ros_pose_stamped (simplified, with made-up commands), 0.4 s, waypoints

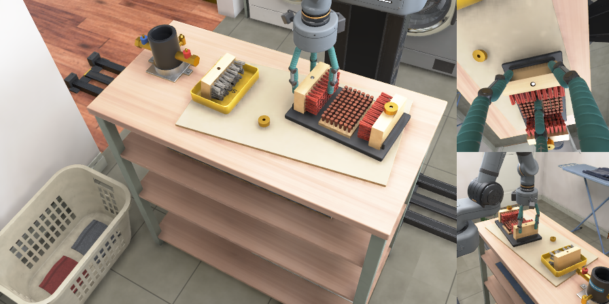R 431 27 91, 0 1 -100, -92 -40 0, 85. Base. Camera 1274 371 961, -49 -38 -78, -50 86 -10
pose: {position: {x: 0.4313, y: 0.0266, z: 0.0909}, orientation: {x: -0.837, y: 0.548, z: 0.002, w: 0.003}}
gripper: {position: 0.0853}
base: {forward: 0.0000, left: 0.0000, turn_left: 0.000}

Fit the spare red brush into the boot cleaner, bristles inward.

pose: {position: {x: 0.4308, y: 0.0265, z: 0.0807}, orientation: {x: -0.837, y: 0.548, z: 0.002, w: 0.003}}
gripper: {position: 0.0777}
base: {forward: 0.0000, left: -0.0002, turn_left: 0.000}
